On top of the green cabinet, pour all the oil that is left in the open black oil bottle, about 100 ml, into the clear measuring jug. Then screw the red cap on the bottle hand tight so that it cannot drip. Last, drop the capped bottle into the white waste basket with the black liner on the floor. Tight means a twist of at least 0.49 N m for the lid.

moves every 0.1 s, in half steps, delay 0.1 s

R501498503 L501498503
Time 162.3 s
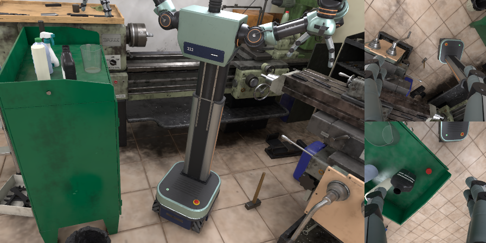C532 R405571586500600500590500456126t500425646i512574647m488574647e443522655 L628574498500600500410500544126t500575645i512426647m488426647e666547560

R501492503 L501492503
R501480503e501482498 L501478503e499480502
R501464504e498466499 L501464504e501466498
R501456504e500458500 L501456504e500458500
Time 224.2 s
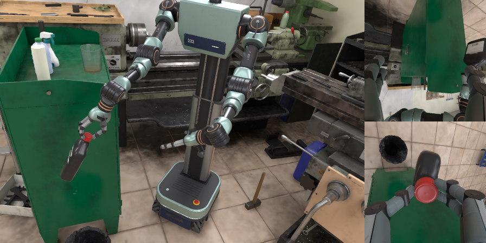C532 R417677485453587487422452459030t500476645i512522646m488524646e470612568 L511674485439557555431496428126t500575645i512426646m488426646e576624525

hold
R502496505
R502498505 L501498504
R502502505e496496494 L501504504e498500495
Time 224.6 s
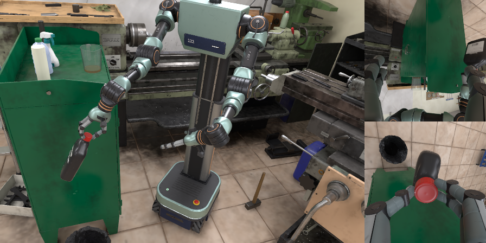C532 R417677485453587487422452459030t500476645i512522646m488524646e470612568 L511674485439557555431496428126t500575645i512426646m488426646e576624525

R502508505e498504495 L501510504e497508497
R502514505e497512497 L502516505e498516495
R502520505e497518497 L503522503e498520495
R502528505e497524497 L503530503e498526495
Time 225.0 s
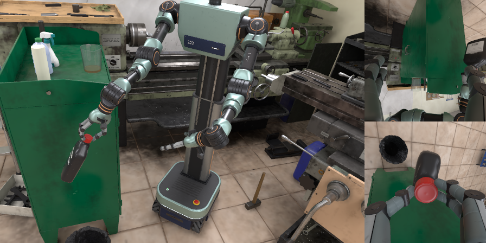C532 R417681485453587487422452459030t500476645i512522646m488524646e470616568 L511678485439558555431496428126t500575645i512426646m488426646e576629525

R502534507e497530497 L501534503e498532495
R501536504e497530497 L501538504e496532494
R502544505e496528494 L501546504e496532494
R502546505e494526494 L501548504e495530492
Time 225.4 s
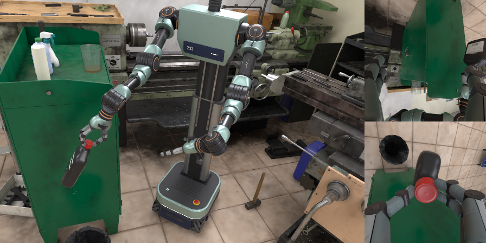C532 R417690485453587487422452459030t500476645i512522646m488524646e470624568 L511686485439557555431496428126t500575645i512426646m488426646e576637525

R502544507e496528494 L501546503e496532492
R502536507e497534497 L501538503e498536495
R502532505e499536497 L502534505e499536497
R502536505e497534497 L502536505e497536497
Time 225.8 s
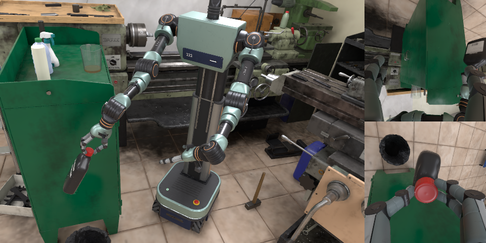C532 R417700485453587487422452459030t500476645i512522646m488524646e470632568 L511696484439557555431496428126t500575645i512426646m488426646e576646525

R502540507e497534497 L501542503e498536495
R502538507e497534497 L501542503e498534495
R502536505e499534497 L501536504e497534497
R502536505e497532497 L502536505e497534497
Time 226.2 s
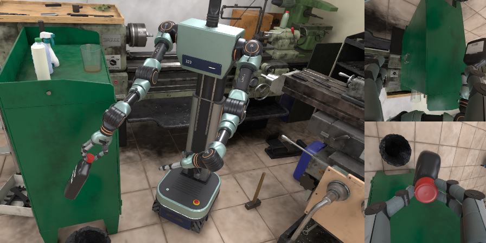C532 R417709485453587487422452459030t500476645i512522646m488524646e470642567 L511706484439558555431496428126t500575645i512426646m488426646e576655525

R502536505e497534497 L502538505e498534495
R502536505e497534497 L501540503e498534495
R502534505e499536497 L501536503e498536495
R502538505e497534497 L501538504e497536497
